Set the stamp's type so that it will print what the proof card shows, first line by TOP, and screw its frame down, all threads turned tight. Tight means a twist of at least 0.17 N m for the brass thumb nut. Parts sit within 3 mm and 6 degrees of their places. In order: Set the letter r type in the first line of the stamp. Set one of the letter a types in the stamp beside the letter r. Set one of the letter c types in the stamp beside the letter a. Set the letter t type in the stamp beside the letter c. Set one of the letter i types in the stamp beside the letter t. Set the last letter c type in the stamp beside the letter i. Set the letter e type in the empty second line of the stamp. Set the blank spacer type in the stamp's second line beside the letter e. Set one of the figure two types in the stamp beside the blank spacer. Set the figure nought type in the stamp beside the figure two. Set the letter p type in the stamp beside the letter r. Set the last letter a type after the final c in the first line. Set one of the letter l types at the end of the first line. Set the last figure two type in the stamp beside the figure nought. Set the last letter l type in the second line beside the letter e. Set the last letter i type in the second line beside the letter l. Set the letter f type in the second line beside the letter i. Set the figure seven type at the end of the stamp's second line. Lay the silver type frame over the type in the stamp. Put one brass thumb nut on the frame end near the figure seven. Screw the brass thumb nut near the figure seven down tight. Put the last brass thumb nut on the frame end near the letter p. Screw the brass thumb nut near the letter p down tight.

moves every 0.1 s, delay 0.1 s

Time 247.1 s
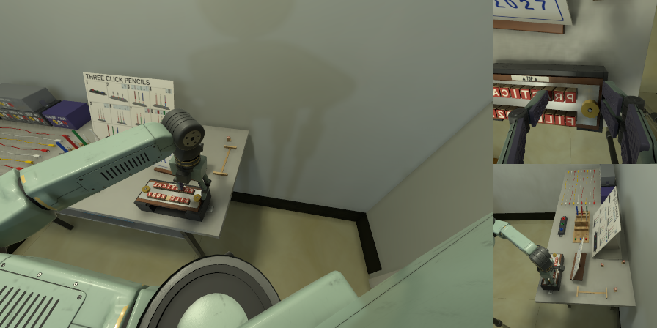C549 R456621330485599503597515481071e405559260

R492500481
R491500476
R492500477
R498500484
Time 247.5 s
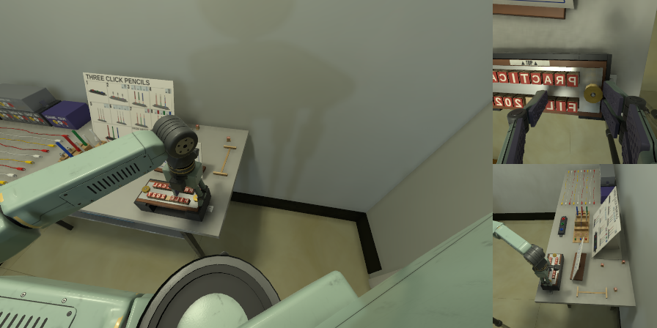C549 R454621323486599504597514481072e404560253

R504500496
R508500516
R509500532
R506500526e503501529
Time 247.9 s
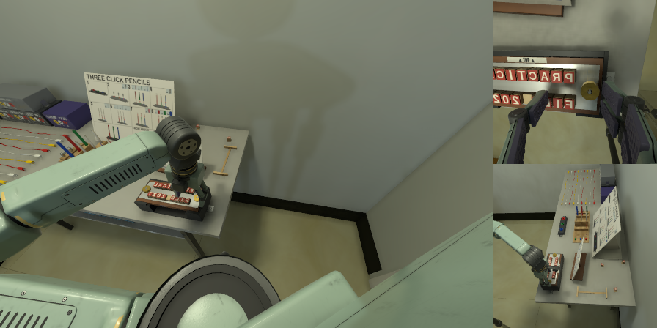C548 R456621325485599503597515481070e405559254

hold
hold
R500500499
R499500500
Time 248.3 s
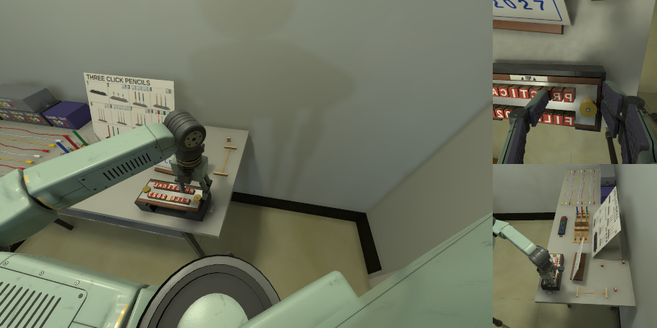C548 R457621330485599503597515481070e405560261

R495500501
R491500500
R492500492
R492500482
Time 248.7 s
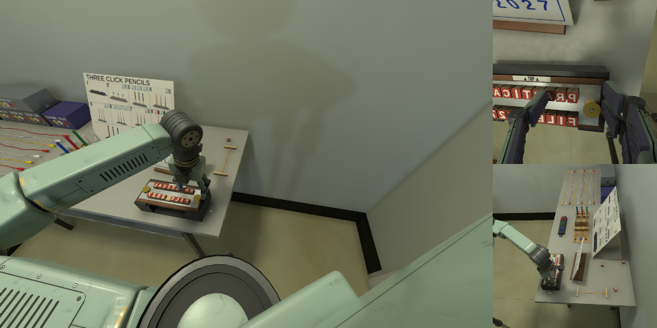C549 R456621330486599503597515481072e405560260

R491500477
R493500477
R498500483
R503500494
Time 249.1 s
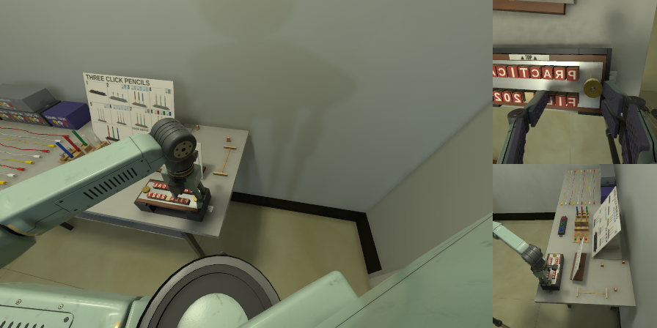C549 R454621321486599504597514482071e404561251

R508500516
R509500533
R506500527
R502500510
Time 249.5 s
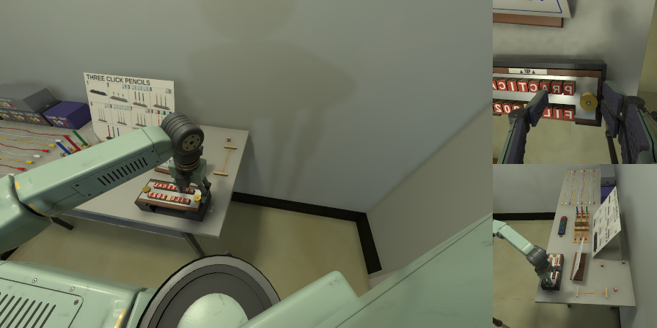C549 R457621329485599503597515481070e405559258

hold
hold
R501493500501495499500
R501486498501488498461
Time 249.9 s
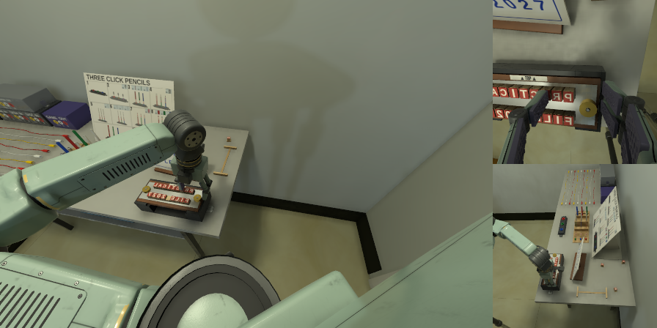C549 R457621330485599503597515482070e406559261

R502488496502477497500
R503496495503467496500
R504501495504462495500
R505501494503462495500e500499493
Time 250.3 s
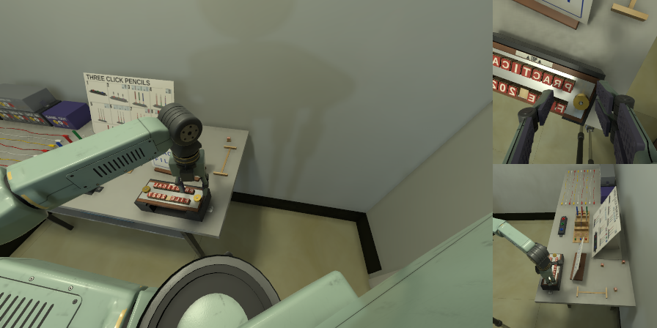C549 R458617328489599502597510520052e406556259

R505501494502461495500e500498493
R504501494502461496500e500496492
R504500494501462496500
R504501494501462496500
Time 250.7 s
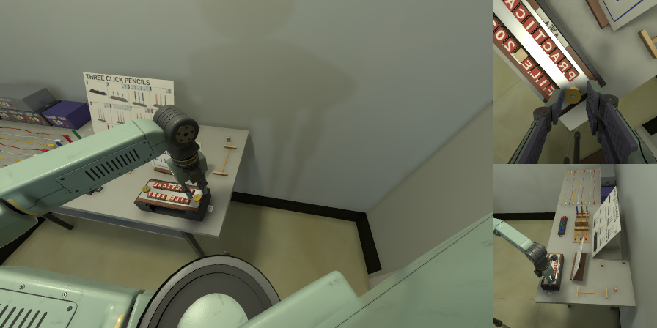C549 R460617326495600501572503570031e406555256

R504503495500465496500
R503505496500471496500
R502509498500484498500
R500512499500494499500
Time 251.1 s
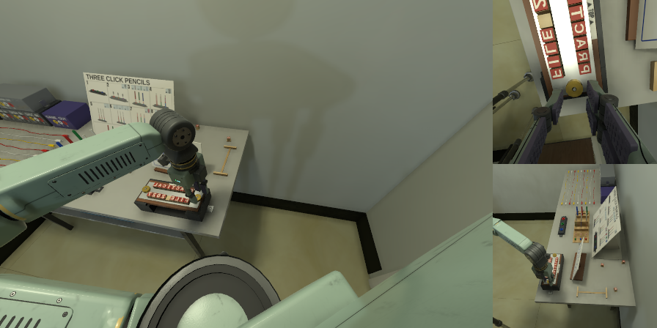C549 R462619324500600500533500594031e406552253

R500509500
hold
hold
hold
R500500500500500500469
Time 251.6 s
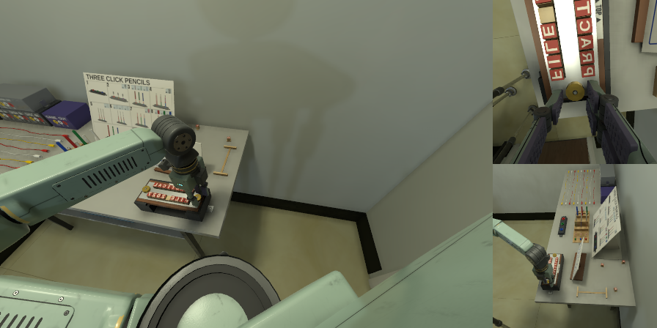C549 R462622324500600500531500595031e406553253

hold
hold
hold
hold
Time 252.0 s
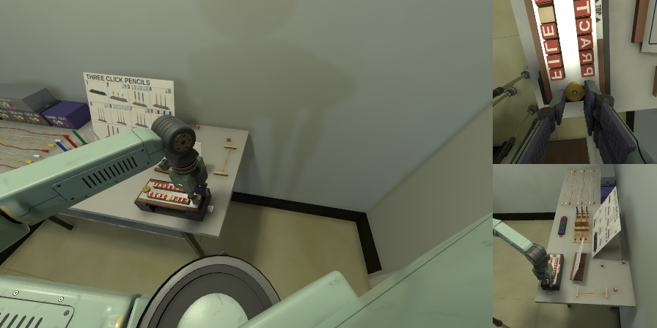C549 R462622324500600500531500595024e406553253

hold
hold
hold
R500500500500505500500
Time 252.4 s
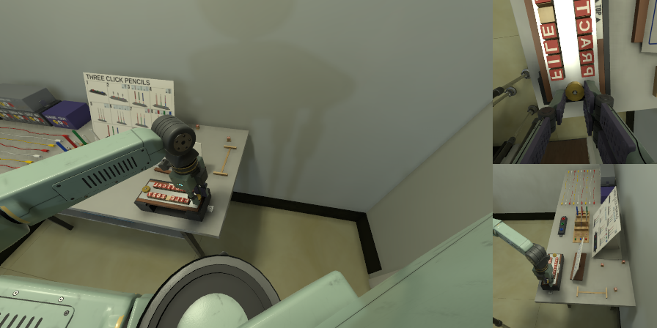C549 R462622324500600500531500595023e406553253

R499500499500513500500
R499500499500519500500
R499500499500521501500
R499500499500521501500
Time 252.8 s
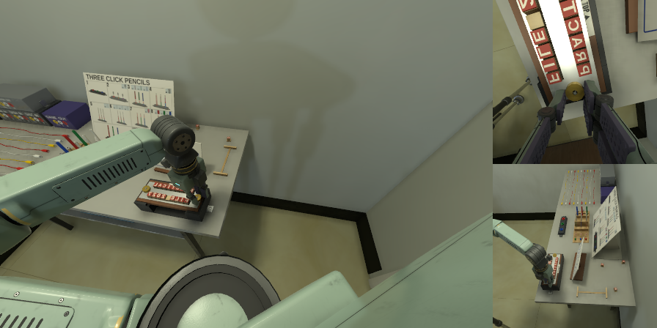C549 R462622323500600500548500588023e406555252

R499499499500520500500
R499499499500516500500
hold
hold
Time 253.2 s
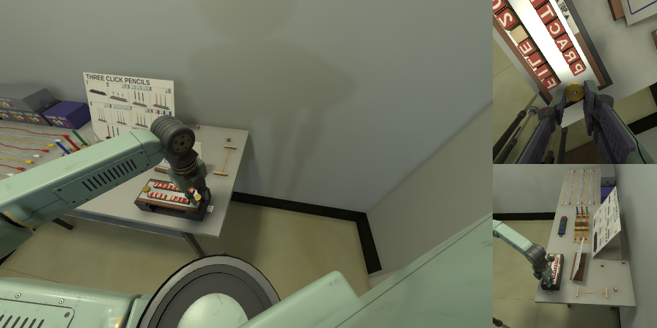C549 R461621323500600500567500574023e405557252

hold
R500500500500502500510
R500500500500502500508
hold
hold
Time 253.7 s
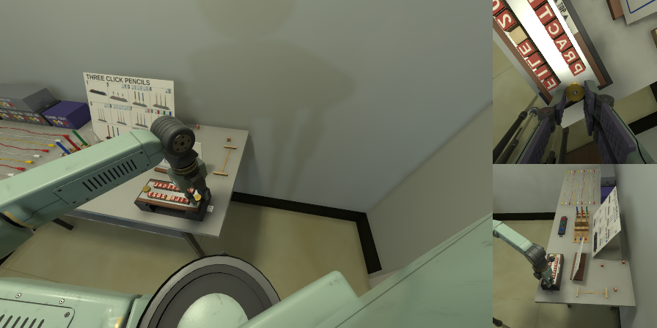C549 R461622323500600500567500574026e405557252

R500500500
hold
R500500500500495500500
R500500501500484500500e501498502
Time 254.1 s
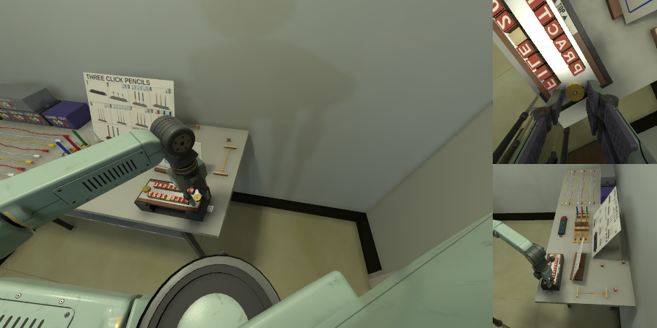C549 R461621323500600500568500574031e405557252

R501500501499475500500
R501500502499469500500
R501500501500470500500
R501500501500475500500
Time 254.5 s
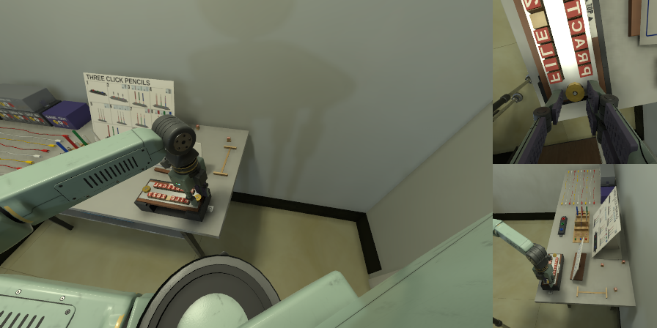C549 R462622324500600499536501593031e406555253

R500500501500483500500
hold
hold
R500500500500500500500
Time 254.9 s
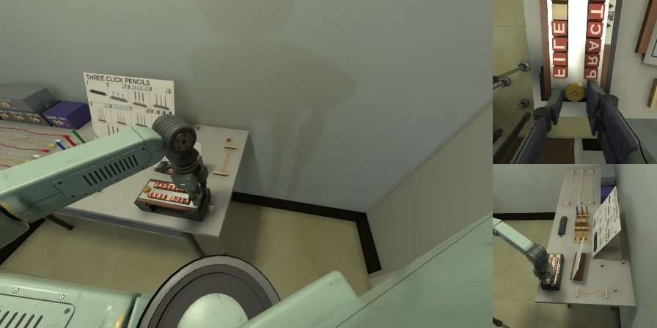C549 R462622324500600500516500599031e407552253

hold
hold
R500500500500500500469
hold
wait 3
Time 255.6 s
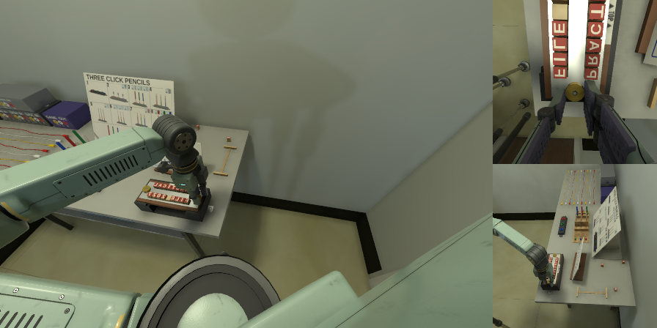C549 R462622324500600500516500599024e407552253

hold
hold
hold
R500500499500505500500
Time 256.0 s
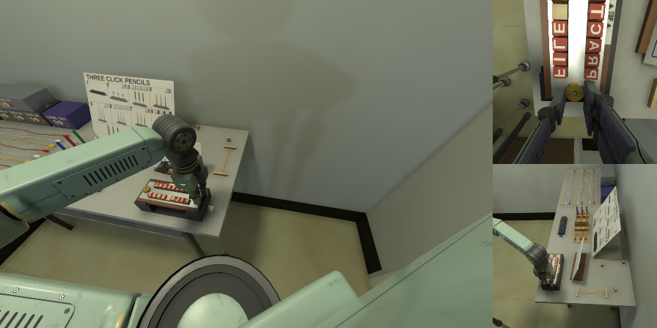C549 R462622324500600500516500599023e407552253

R500500499500513500500
R500500499500519500500
R499500499500522500500
R499500499500523500500
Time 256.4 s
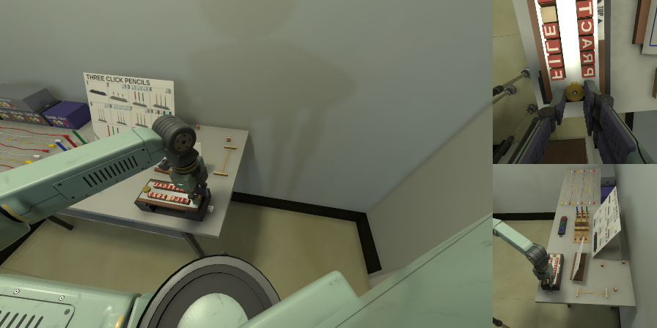C549 R462622324500600500533500595023e406553253

R499500499500522500500e497510499
R499500499500518501500
hold
R500500500500506500500
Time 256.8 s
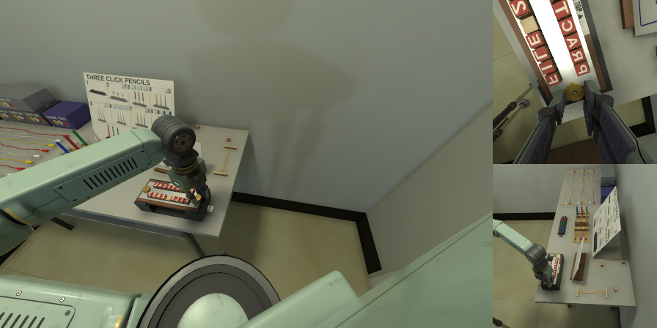C549 R462622323500600500553500585023e405556253

hold
hold
R500500500500504500510
R500500500500504500508
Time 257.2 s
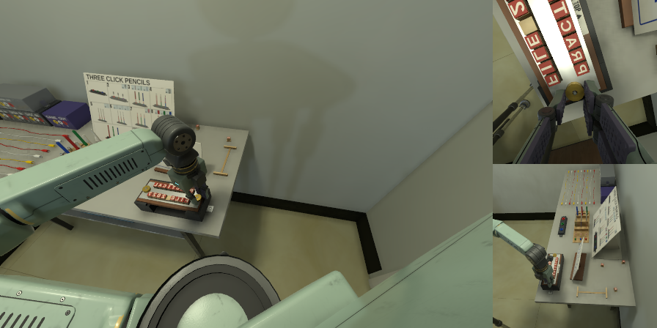C549 R462622323500600500554500584023e405556253

hold
hold
hold
hold
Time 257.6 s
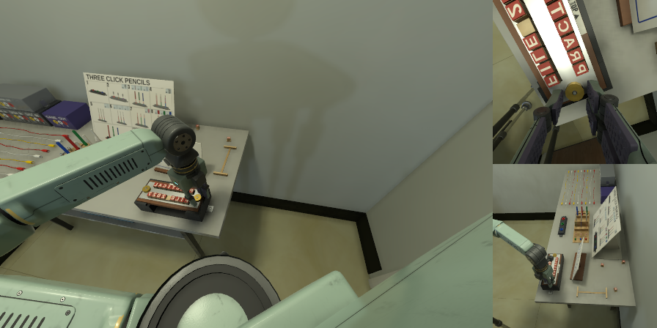C549 R462622323500600500556500583031e405556253

R500490500
R500480499
R502471496
R505466492500500500540
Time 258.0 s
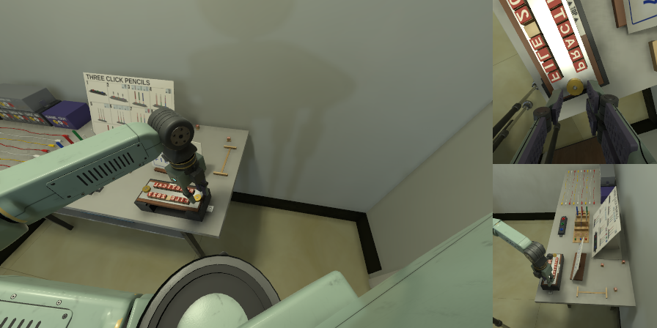C549 R462616323500600500557500582031e406554252

R512462483500500500540
R518461474500500500540e505485487
R521462470500500500540
R520465471499500500536
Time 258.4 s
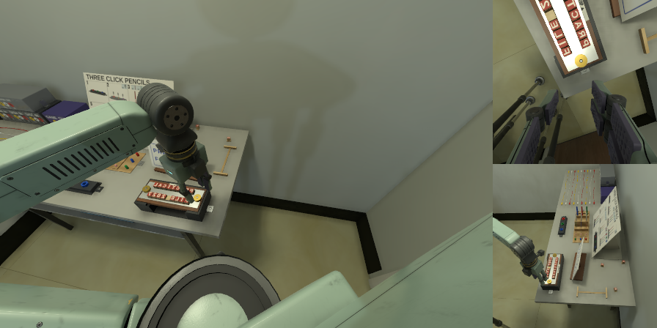C549 R467600315500600501557500582048e408547248

R516473476
R511482484
R506491492
R502497497
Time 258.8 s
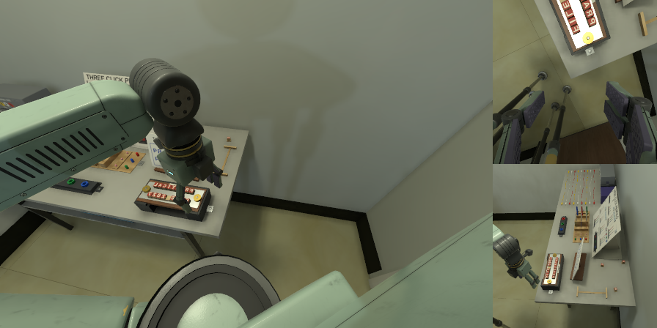C549 R473589306499600500557500582080e410542243

hold
hold
hold
hold
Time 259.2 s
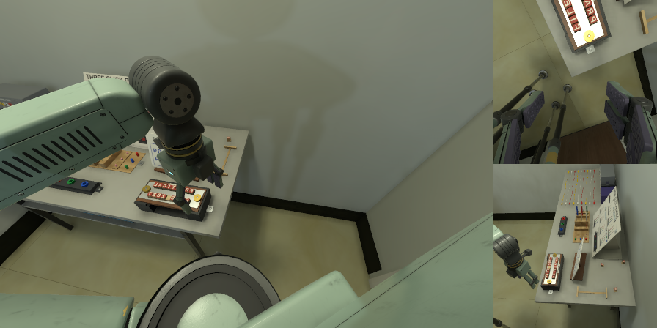C549 R474589306500600500557500582080e410541243

hold
hold
hold
hold
